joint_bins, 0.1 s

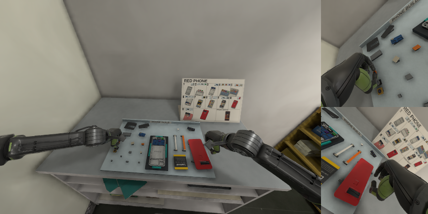R joints 34 56 -40 131 40 -82 48, 425 -214 71, 1 1 -100, 99 14 1, 5, tips 17 33 106, 18 61 108, 6 44 75, -10 40 66, -21 39 60. L joints 87 66 -112 121 36 -55 78, 455 273 15, 0 1 -100, -100 -3 0, 0, tips 17 -35 106, 19 -57 108, 6 -44 69, -10 -41 61, -21 -40 55. Torso joints 375. Base. Camera 108 6 557, 79 6 -61, 7 -100 0

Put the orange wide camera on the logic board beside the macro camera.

128 128 128 128 128 128 128 13 128 128 128 128 128 128 128 128 128 128 128 128 128 128 128 129 128 128 128 129 127 127 0 128 128 128 128 128 128 128 128 128 128 128 128 128 128 128 128 128 128 128
